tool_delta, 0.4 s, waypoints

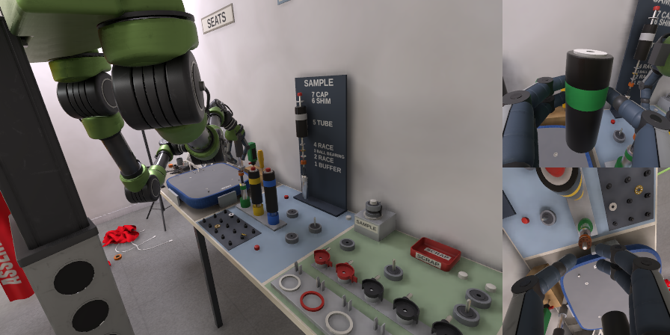R -102 371 1155, 0 100 -1, -91 0 -41, 24, tips 0 -21 146, 12 20 147, -12 20 147. L -201 304 1269, 93 0 37, 37 0 -93, 41, tips 0 29 145, 12 -29 146, -12 -29 146. Base. Camera 624, -4 34 94, 99 12 0

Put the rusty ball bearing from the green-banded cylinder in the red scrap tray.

R500497503500500500501t500500500i500500500m500500500 L501500500500500500485t500463485i500534486m500534485 B500500500
